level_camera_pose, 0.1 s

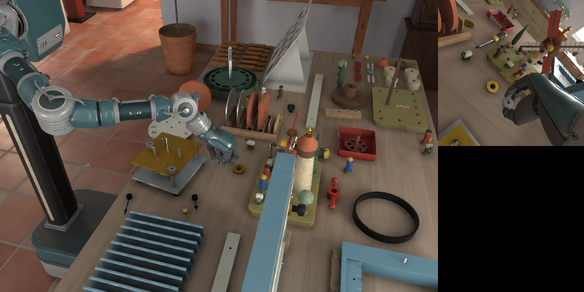R -3 746 877, 0 100 -1, 99 0 -10, 17, tips 15 29 124, 24 63 126, 6 60 125, -10 41 57, -22 41 52. Base. Camera 1622, -1 62 79, 100 2 0
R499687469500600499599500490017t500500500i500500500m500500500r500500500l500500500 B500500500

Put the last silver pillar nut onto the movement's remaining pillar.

R493682475499600500597501523003t501511497i499492498m500495499r499501499l500501499
